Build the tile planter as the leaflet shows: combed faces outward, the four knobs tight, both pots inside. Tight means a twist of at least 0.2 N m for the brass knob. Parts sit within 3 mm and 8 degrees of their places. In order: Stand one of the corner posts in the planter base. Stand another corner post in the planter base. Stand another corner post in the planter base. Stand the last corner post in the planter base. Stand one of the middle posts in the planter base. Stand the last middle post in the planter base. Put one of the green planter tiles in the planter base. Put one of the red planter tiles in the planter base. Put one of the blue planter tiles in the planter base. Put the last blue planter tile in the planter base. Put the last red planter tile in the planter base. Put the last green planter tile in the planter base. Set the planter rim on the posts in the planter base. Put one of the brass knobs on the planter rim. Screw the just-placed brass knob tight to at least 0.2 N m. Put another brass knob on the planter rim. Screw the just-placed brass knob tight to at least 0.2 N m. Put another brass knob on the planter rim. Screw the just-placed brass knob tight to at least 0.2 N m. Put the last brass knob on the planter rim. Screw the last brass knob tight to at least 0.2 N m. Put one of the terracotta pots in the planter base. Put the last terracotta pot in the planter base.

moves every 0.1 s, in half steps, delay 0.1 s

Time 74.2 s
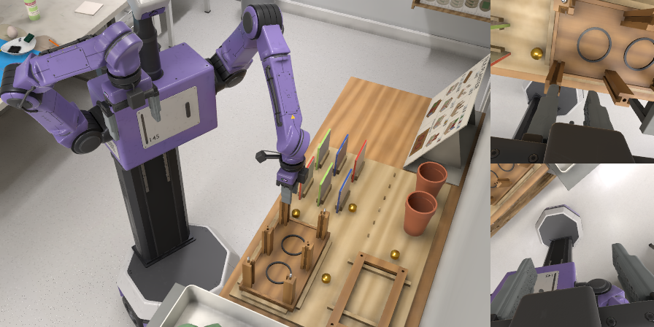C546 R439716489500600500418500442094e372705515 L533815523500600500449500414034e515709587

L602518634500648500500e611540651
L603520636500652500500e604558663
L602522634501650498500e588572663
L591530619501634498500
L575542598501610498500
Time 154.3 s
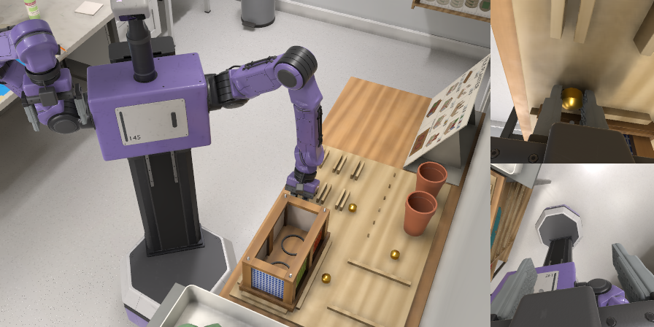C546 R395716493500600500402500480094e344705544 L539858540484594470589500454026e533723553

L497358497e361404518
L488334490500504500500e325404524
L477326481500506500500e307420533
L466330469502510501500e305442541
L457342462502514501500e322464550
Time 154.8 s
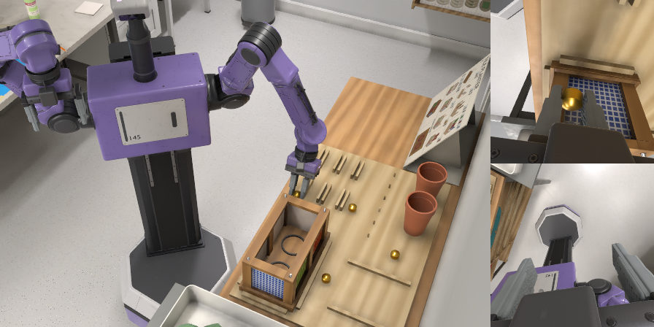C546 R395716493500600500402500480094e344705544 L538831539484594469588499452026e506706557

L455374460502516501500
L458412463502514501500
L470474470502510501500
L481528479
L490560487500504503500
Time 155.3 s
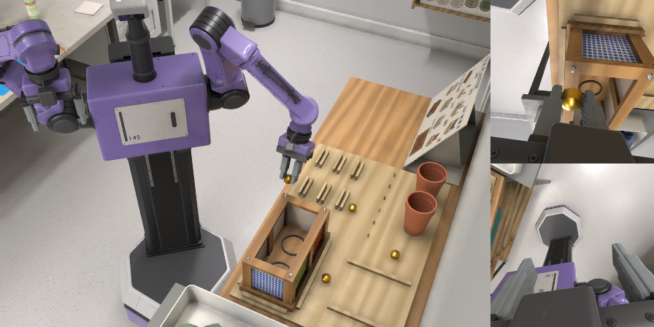C546 R395716494500600500402500480094e344705544 L530808532482594472584499445026e479701566

L497566495e551510467
L498548499
L499526502
hold
hold
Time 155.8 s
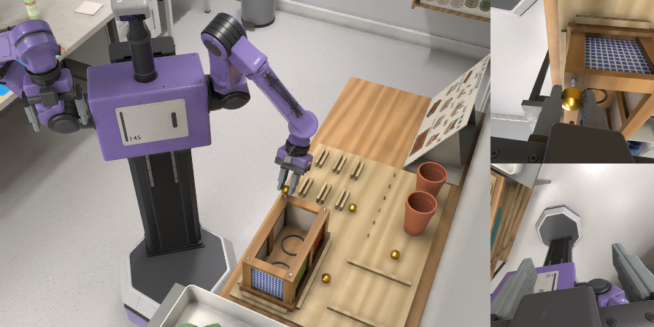C546 R396716493500600500402500480094e344705544 L529818530480594472583501444026e487703560

hold
hold
hold
L502500501
L502502501
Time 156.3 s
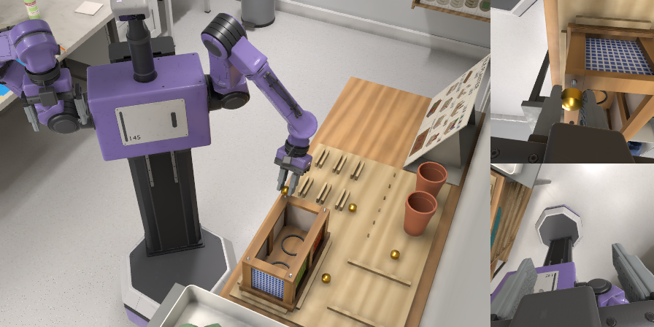C546 R395716493500600500402500480094e344705544 L529819530480594472583501444026e487703560

L502506501
L503510500
L502514501
L502514501
L500516500
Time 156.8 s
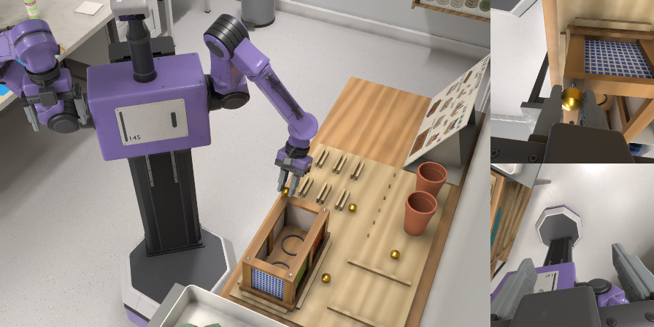C546 R395716493500600500402500480094e344705544 L529820530480594472583501444026e489703559

L500512500
L500508500
hold
hold
hold
L500502500500500500518
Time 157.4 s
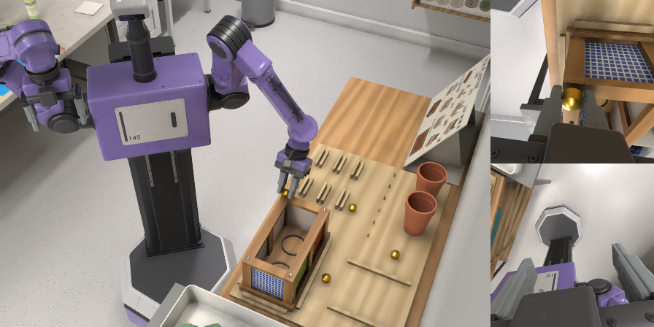C546 R395716493500600500402500480094e344705544 L529822530480594472583501443026e491704558

hold
hold
hold
hold
Le511494515
Le527486533
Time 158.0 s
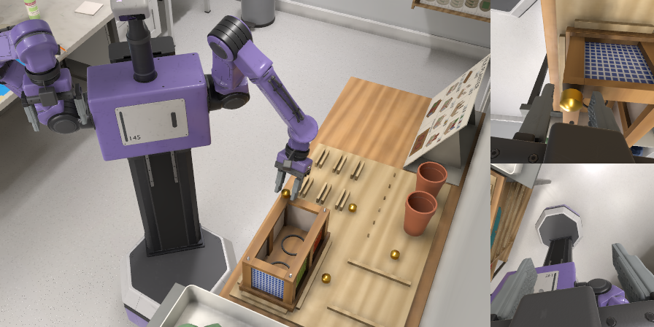C546 R395716493500600500402500480094e344705544 L529823530480594472583501444044e491704558

Le542482550
L502500501501498498500e545482555
L503500500509478495500e509488533
L504502498520454488500
L503502497533436485500
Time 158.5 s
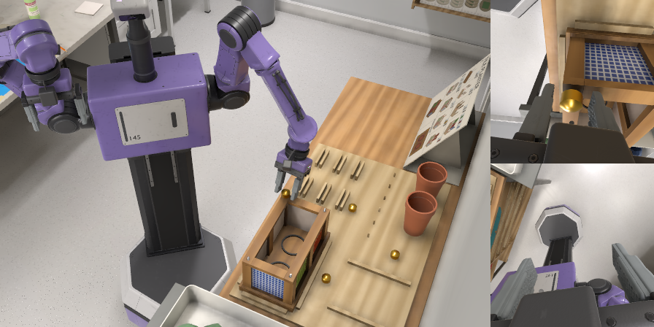C546 R395716494500600500402500480094e344705544 L529823530482594473584501446044e497701566

L500502497538426485500
L496502499540426489500e396538435
L497502500531442494500
L500502503
hold
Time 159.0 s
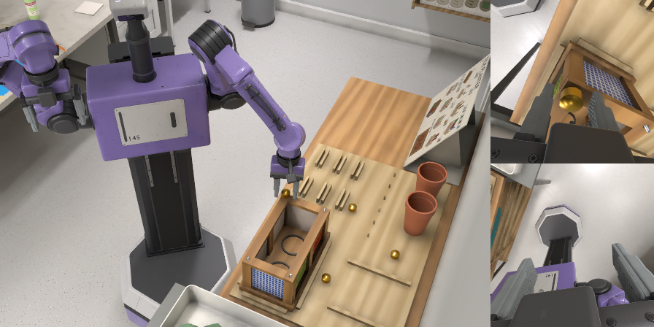C546 R395716493500600500402500480094e344705544 L529823530498599490599501485044e478706556

hold
L500500500500498500500
hold
hold
L500500500500454503500e513492513
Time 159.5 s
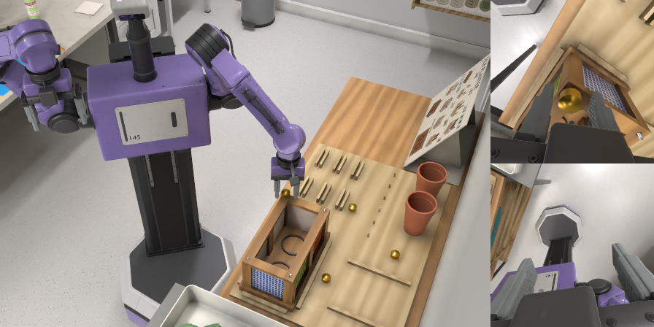C546 R395716493500600500402500480094e344705544 L529823530499600495600501495044e477707555

L499500502501408506500e508494509
L499500502501372506500e503496505
L499500502501358506500e494502498
L499500502501358506500e494502498
L499500502501394506500
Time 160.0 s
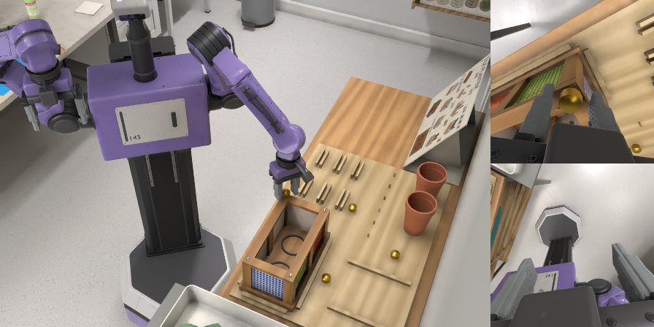C546 R395716494500600500402500480094e344705544 L529823530499600495591503541044e478706556

L500500500
L500500500500474503500
hold
hold
hold
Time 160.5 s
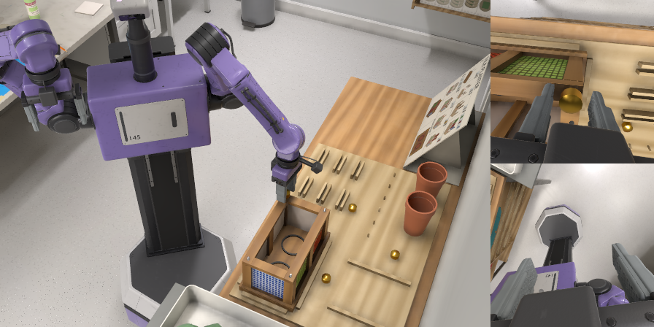C546 R395716493500600500402500480094e344705544 L529823530499600495554505584044e477707555

hold
L500500500501510498500
L500500500504520498500
L500500500506528499500
L499500502506530499500
L499500502507532498500
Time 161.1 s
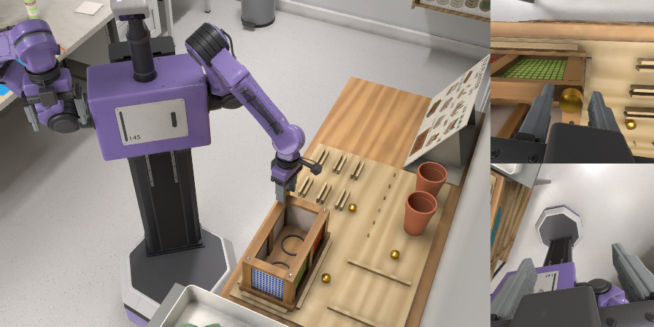C546 R395716493500600500402500480094e344705544 L529823530500600496561503579044e477707555

L500498500507538498460
L500498500504572498460
L500500500501610498463
L500500500500640500500
L500500500500654500500
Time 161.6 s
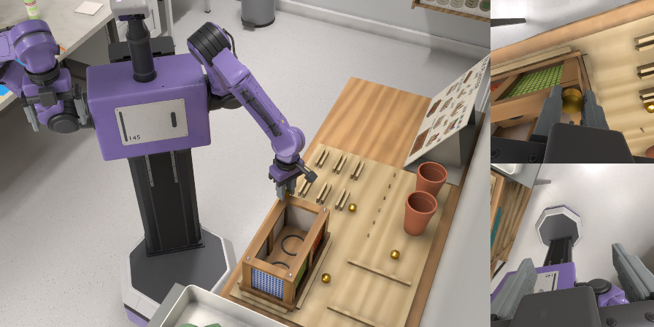C546 R395716493500600500402500480094e344705544 L529823530500600500586500550026e479706556

L500500500500658500500
L500500500500660500500
L500500500500660500500
L499500502500662500500
L499500502500662500500
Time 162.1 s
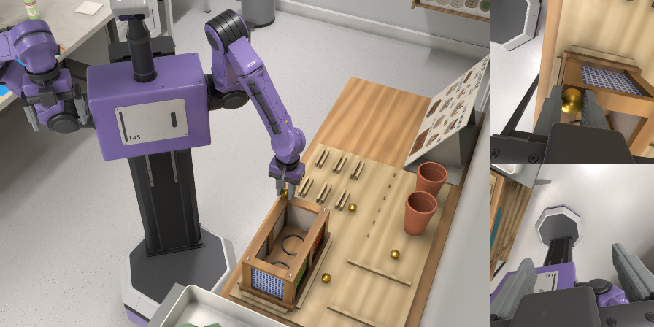C546 R395716493500600500402500480094e344705544 L529823530500600500591500458026e490701564

L497500500499662502500e573492553
L497500500500662503500e564496545
L497500500502660501500e544500531
L499500502502660501500e523500516
L499500502500660500500e511500506
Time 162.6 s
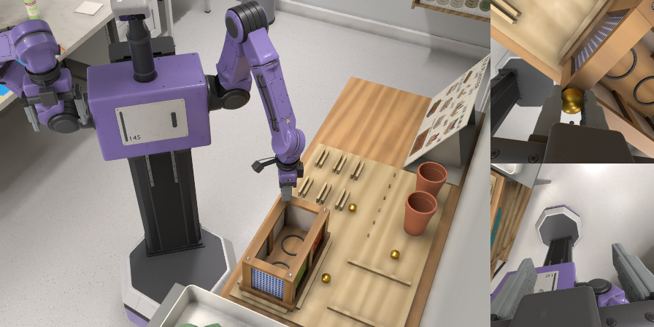C546 R396716493500600500402500480094e344705544 L529823530501600500491500400026e502700572

L499500502502662501500e504500501
L499500502501662498500e500500500
L497500503501662498500e498500499
L497500503501662498500e498500499
L497500503501662498500e497500497
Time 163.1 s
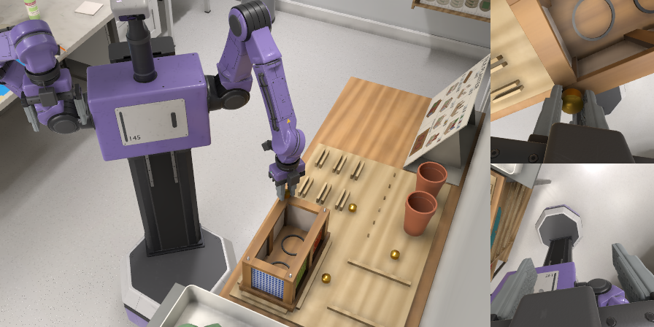C546 R395716493500600500402500480094e344705544 L529823530500600499411500454026e504700573

L500500503501662498500e497500497
L500500503501662498500e497500497
L500500503501662498500e497500497
L500500503501662498500e497500497
L500500503501662498500e496500499
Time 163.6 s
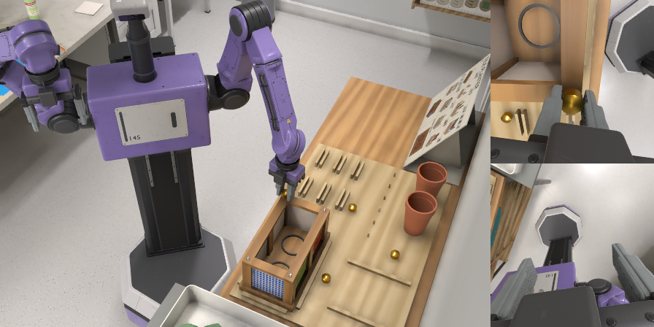C546 R395716493500600500402500480094e344705544 L529823530500600500420500559026e504700573

L500500503501662498500e496500499
L500500503500654500500e496500499
L502500501500612500500
L502500501500564500500
hold
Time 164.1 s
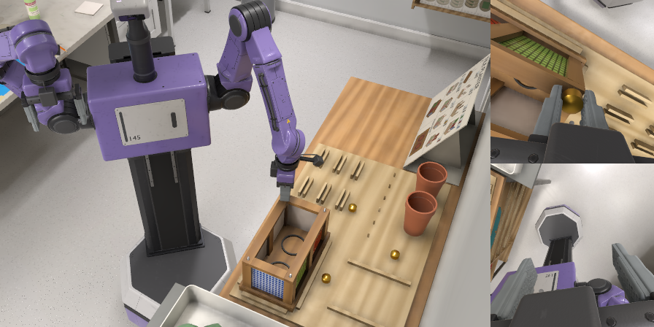C546 R395716493500600500402500480094e344705544 L529823530500600500522500597026e504700573

hold
hold
hold
L502500501500450500518
L502500501500400500500
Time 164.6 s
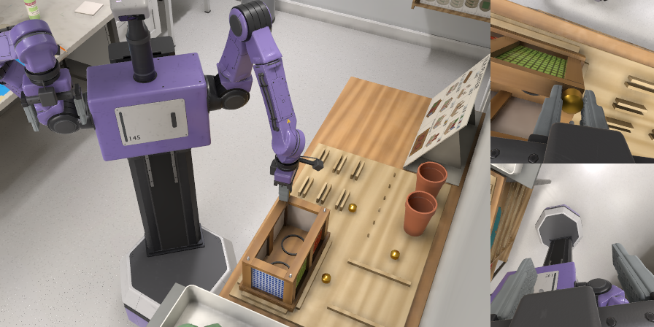C546 R395716493500600500402500480094e344705544 L529823530500600500533500594026e504700573

L500500500500362500500e435502457
L498498499500346500500
L498498499500342500500
L500498500500340500500
L502500501500340500500e433518452
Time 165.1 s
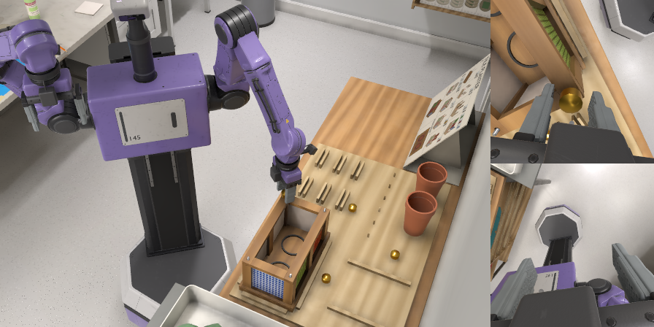C546 R395716493500600500402500480094e344705544 L529823530500600500452500588044e494701566

L500500500500340500500
L500500500500340500500
L498500499500338500500e454520467
L500500500500338500500e473512480
L500500500500338500500e489504491
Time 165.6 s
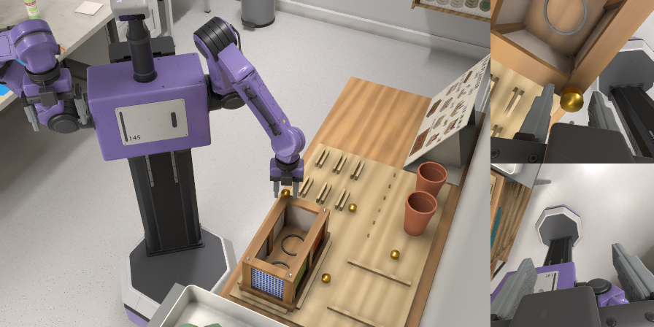C546 R395716493500600500402500480094e344705544 L529823531500600500400500496044e481705558

L503500500500340500500e498500496
L501500498500340500500e498500499
L500500500498340499500e498502499
L500500500498338499500e500500503
L499500502498338499500e502498501
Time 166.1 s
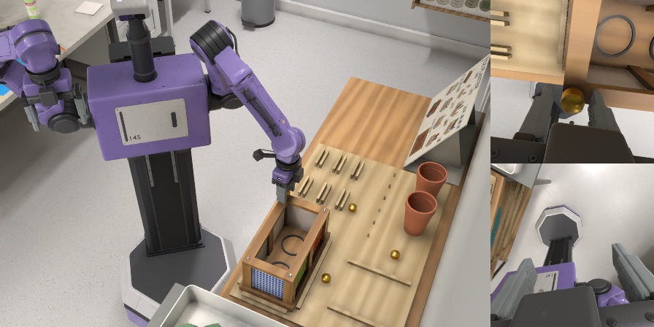C546 R395716493500600500402500480094e344705544 L529823530500600500449500414044e479706556

L500500500499338502500e500500500
L500500500499338502500e502500501
L500500500499338502500e500500500
L500500500500338500500e498500499
L500500500500354500460e502498501
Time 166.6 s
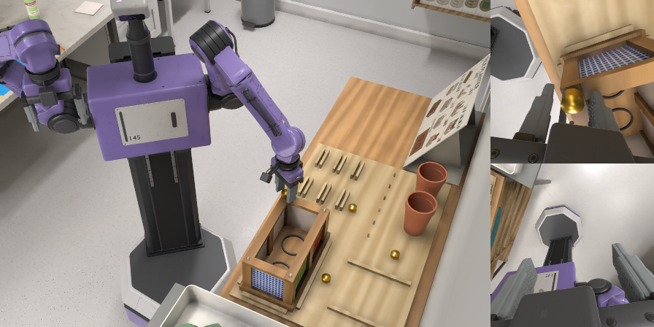C546 R395716493500600500402500480094e344705544 L529823530500600500564500423044e480706556

L500500500500436500460
L500500500500530500473
L499500502500604500500
L499500502500638500500
L499500502500652500500
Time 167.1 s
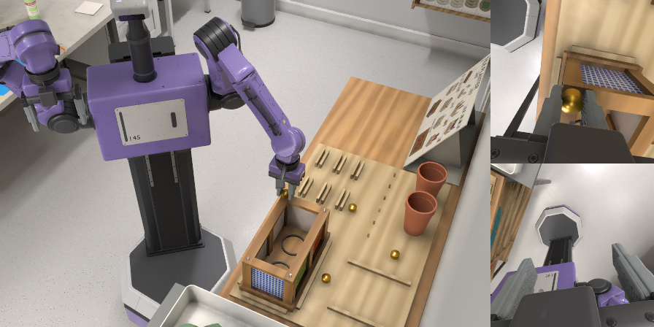C546 R395716493500600500402500480094e344705544 L529823530500600500585500447026e483704559

L499500502500656500500
L499500502500658500500
L499500502502658501500
L499500502502658501500
L499500502502656501500
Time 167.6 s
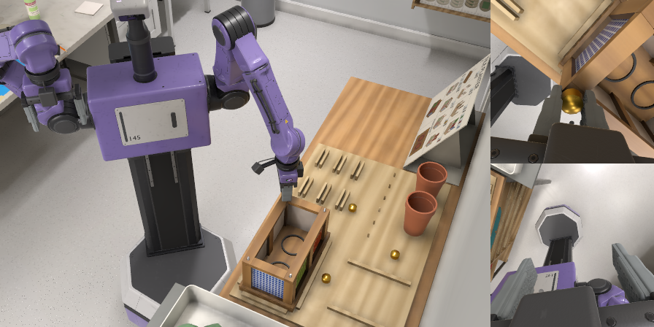C546 R395716493500600500402500480094e344705544 L529823530501600500497500400026e495701567

L499500502502658501500e552498535
L497500503502658501500e530500520
L497500503502658501500e514500509
L497500503503656500500e504500501
L499500504503656500500e503500500
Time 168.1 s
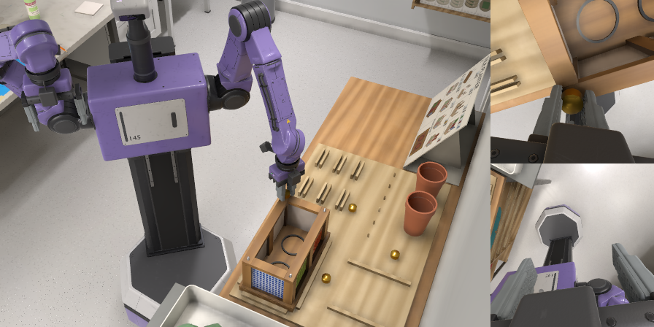C546 R395716493500600500402500480094e344705544 L529823530500600499411500455026e504700573

L499500504501658498500e500500500
L500500503501658498500e498500499
L500500503501658498500e497500497
L500500503501658498500e497500497
L500500503501656498500e497500497
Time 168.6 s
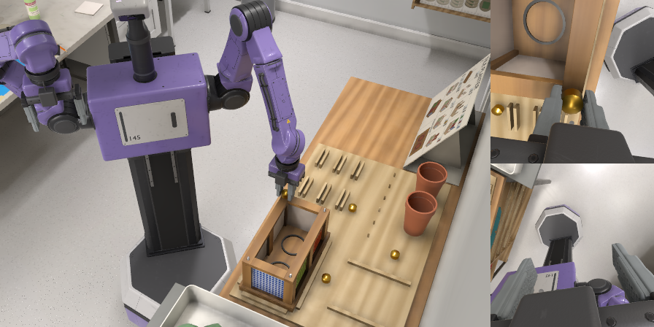C546 R395716493500600500402500480094e344705544 L529823530500600500412500548026e505700573

L500500503501656498500e496500499
L500500503500656500500e496500499
L500500503500656500500e498500499
L502500501500656500500e498500499
L502500501501656498500e500500500
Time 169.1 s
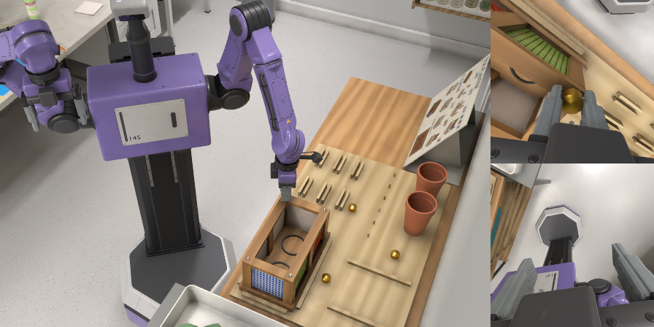C546 R395716493500600500402500480094e344705544 L529823530500600500511500599026e504700573

L502500501501648498500e500500500
L502500501500610500500e500500500
hold
hold
hold
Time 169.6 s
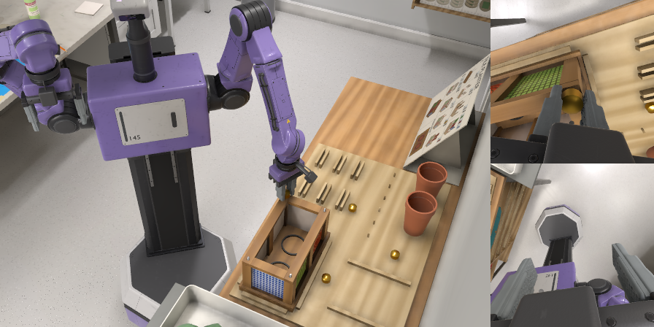C546 R395716493500600500402500480094e344705544 L529824530500600500584500555026e504700573

hold
hold
L500500500500452500518e491500495
L500500500500402500500
L500500500500362500500e447500464
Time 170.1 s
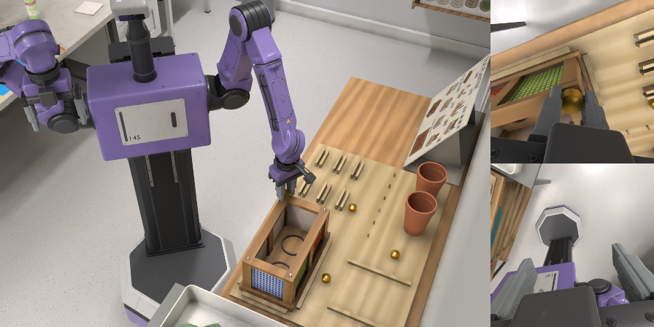C546 R395716493500600500402500480094e344705544 L529824530500600500583500556040e504700573

L500498500500346500500
L500498500500340500500e430508450
L500500500500340500500
L500500500500340500500
L500500500500340500500
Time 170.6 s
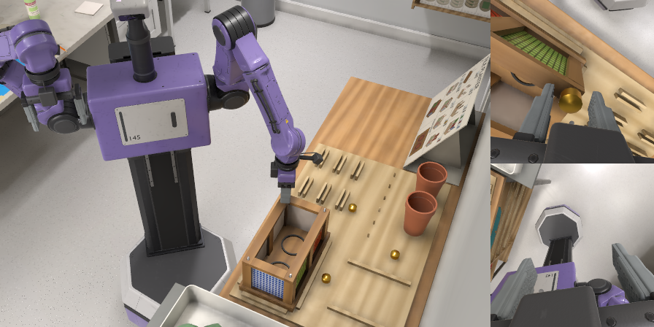C546 R395716493500600500402500480094e344705544 L529823531500600500496500600044e492701565

L500500500500340500500
L501500498500338500500
L501500498500338500500e457520470
L501500498500340500500e473512483
L500500500500340500500e486506491
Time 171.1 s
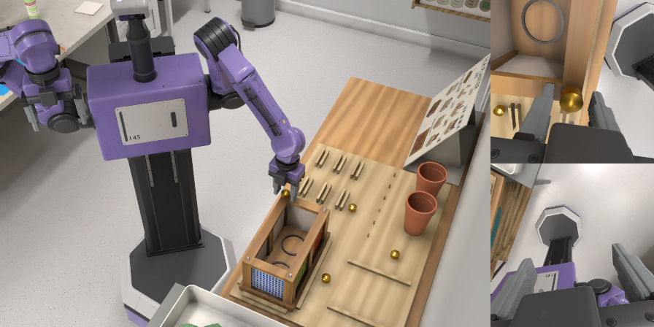C546 R395716493500600500402500480094e344705544 L529823530500600500409500541044e481705557

L500500500498340499500e498500499
L500500500498338499500e500498500
L500500500499338502500e500500500
L500500500499338502500e503500503
L500500500499338502500e502500501
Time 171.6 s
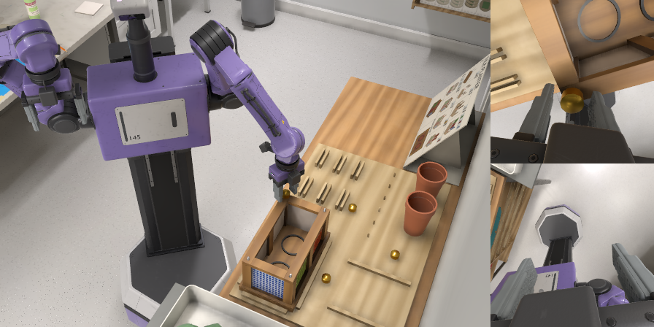C546 R395716493500600500402500480094e344705544 L529824530501600500423500436044e480706556

L500500500500340500500e500500500
L500500500500338500500e497500497
L499500502500338500500e500498500
L500500500500338500500e500498500
L500500500500338500500e500500500
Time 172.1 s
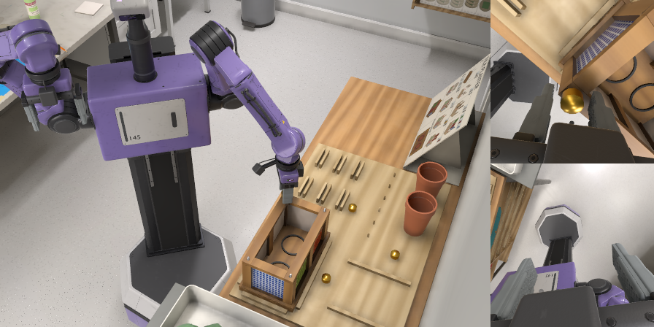C546 R395716493500600500402500480094e344705544 L529824530500600500523500403044e479706556

L500500500500356500460e502500501
L500500500500438500460
L500500500500532500460
L499500502500608500490
L499500502500644500490
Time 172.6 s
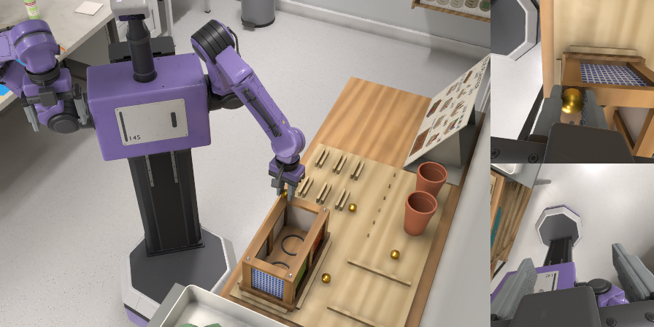C546 R395716493500600500402500480094e344705544 L529824530500600500580500440026e481705557

L499500502500658500490
L499500502499660502500
L499500502500662503500
L499500502500662503500
L499500502502662501500
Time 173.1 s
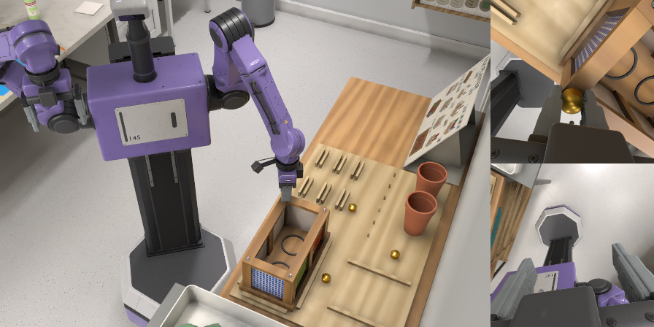C546 R395716493500600500402500480094e344705544 L529824530501600500489500401026e493701565

L499500502500662500500
L499500502500662500500e546498533
L499500502502662501500e526500519
L500500503502662501500e511500506
L500500503502662501500e506500502
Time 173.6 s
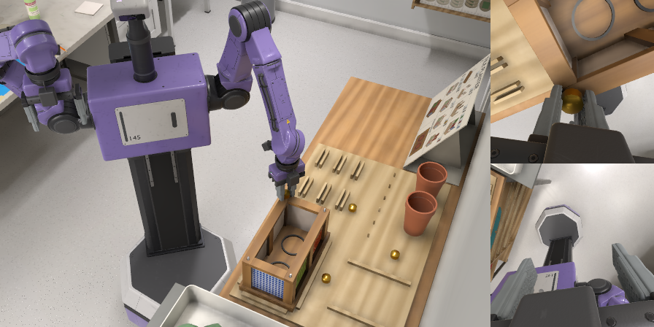C546 R395716493500600500402500480094e344705544 L529824530501600499406500465026e504700572

L500500503501662498500e502500501
L500500503501662498500e500500500
L500500503501662498500e498500499
L500500503501662498500e497500497
L500500503501662498500e497500497
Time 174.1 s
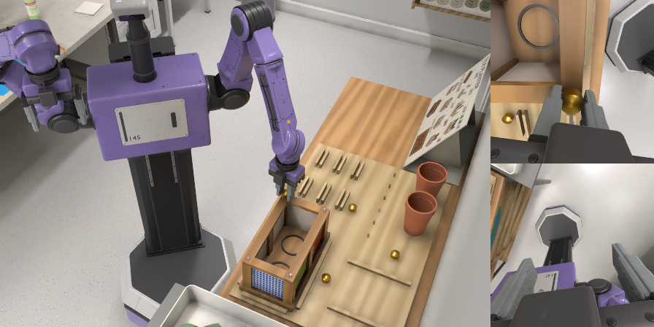C546 R395716493500600500402500480094e344705544 L529824530500600500428500569026e505700573

L500500503501662498500e496500499
L502500501500662500500e496500499
L502500501500662500500e497500497
L502500501500662500500e498500499
L502500501500654500500e500498500
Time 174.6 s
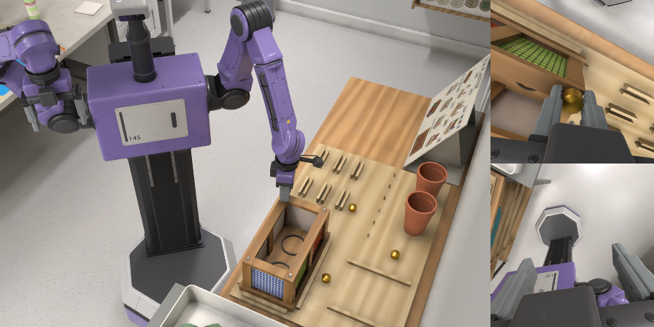C546 R395716493500600500402500480094e344705544 L529824530500600500519500598026e505700573

L502498501500612500500
L502498501500564500500
hold
hold
hold
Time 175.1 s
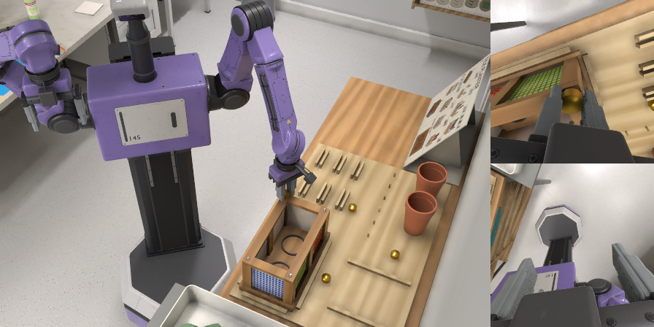C546 R395716493500600500402500480094e344705544 L529824530500600500585500553026e506700573

hold
L500498500500452500518e486498491
L500498500500402500500
L500500500500362500500e444500461
L500500500500346500500
